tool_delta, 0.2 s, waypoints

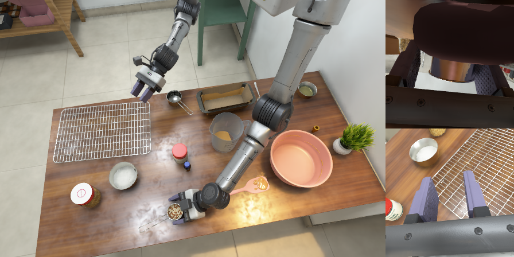R -203 701 494, -57 37 -73, -78 3 63, 36. L -66 869 108, -79 59 -18, 23 0 -97, 71. Base. Camera 896, -1 89 45, 100 1 0

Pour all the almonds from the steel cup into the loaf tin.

R500500500 L500500500500500500476
